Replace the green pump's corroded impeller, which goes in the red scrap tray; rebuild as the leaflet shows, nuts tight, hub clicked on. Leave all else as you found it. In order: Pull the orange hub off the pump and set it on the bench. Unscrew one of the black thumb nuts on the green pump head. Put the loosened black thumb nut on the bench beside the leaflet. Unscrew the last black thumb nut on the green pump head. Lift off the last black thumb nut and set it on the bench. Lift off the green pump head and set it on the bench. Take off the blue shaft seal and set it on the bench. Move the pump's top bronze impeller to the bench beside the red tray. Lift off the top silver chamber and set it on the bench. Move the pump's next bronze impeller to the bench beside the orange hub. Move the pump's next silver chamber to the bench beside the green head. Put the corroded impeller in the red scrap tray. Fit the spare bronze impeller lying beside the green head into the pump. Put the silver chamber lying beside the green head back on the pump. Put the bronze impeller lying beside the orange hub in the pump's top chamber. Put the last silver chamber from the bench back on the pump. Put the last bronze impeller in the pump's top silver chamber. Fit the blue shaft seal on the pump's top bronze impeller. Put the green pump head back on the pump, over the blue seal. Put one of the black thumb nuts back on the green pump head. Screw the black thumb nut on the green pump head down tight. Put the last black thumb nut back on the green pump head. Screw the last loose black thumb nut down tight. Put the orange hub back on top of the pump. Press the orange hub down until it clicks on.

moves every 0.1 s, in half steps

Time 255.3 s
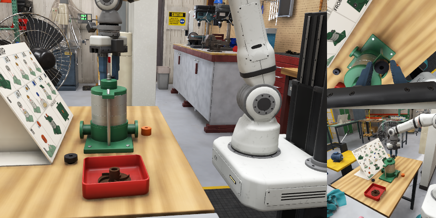C514 R459542481500600500550500587038e555456483

R502500500500380498500
R502502500500382498500
R502502502500382500500
R504500502500380500500
R504498502500380500500
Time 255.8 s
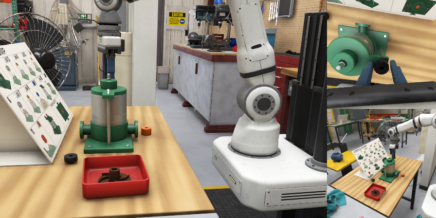C514 R459542481500600500452500587038e555456483

R502500500500380500500
R502502500500382500500
R502502500500382500500
R504500500500380500500
R504500502500380500500
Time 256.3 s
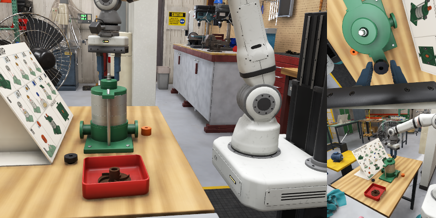C514 R459542481500600500400500504038e555456483

R504500502500380500500
R502500502500380500500
R502500500500380500500
R502500500500382500500
R504500502500388500500
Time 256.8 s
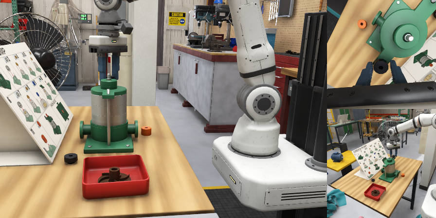C514 R459542481500600500437500422038e555456483

R502500502500426500500
hold
hold
R504502500500500500462
hold
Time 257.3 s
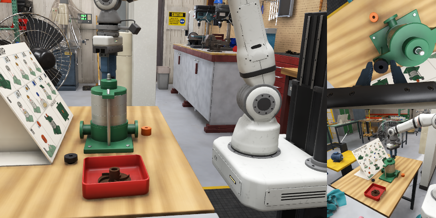C514 R459542481500600500475500403038e555456483

hold
R502500502
hold
hold
R502500500498508500500
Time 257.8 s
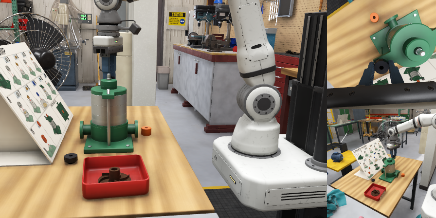C514 R459542481501600500475501403030e555456483

R502500500498546502500
R502500500500588502500
R502500500500614502500
R502500500500618502500
R502500500500620502500
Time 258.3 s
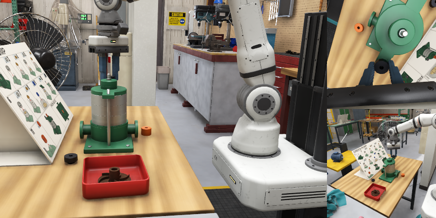C514 R459542481500600500419501442030e555456483

R502500500500620502500
R502500500500620502500
R502500500500618502500
R502500500500620502500
R502500500500620502500
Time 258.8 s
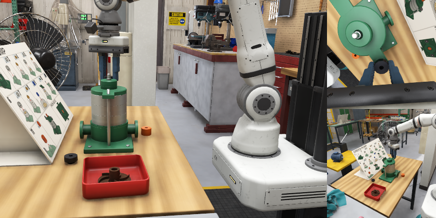C514 R459542481501600500404501530030e555456483

R502500500500620502500
R502500500500620502500
R502500500500620502500
R502500500502618502500
R502500500502618502500
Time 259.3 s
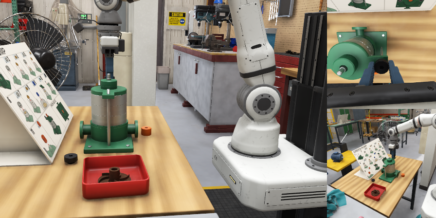C514 R460542481500600500487501599030e555456483

R502500500502620502500
R502500500500620502500
R502500500500620502500
R502500500500620500500
R502500500500620500500
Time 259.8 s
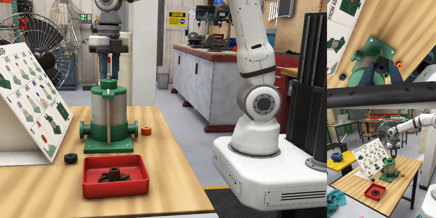C514 R459542481500600500578500563030e555456483

R502500500500620500500
R502500500500618500500
R502500500502618500500
R502500500500620500500
R502500500500620500500
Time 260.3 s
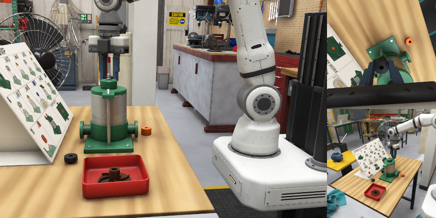C514 R459542481500600500594500466030e555456483

R502500500500620502500
R502500500500620502500
R502500500500612500500
R502500500500574500500
hold
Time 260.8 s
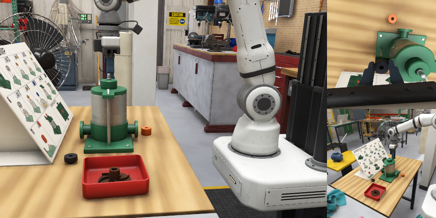C514 R459542481501600500533500406030e555456483

R502500500500506502500
hold
hold
hold
R502500500500500500510
R502500500500500500508
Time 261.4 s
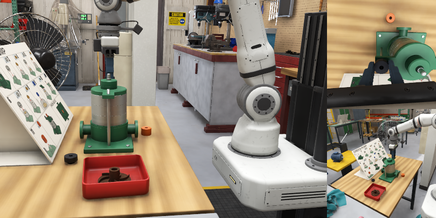C514 R459542481501600500527500404032e555456483

hold
hold
R504500502500474500500
R504500502500430500500
R502500502500396500500
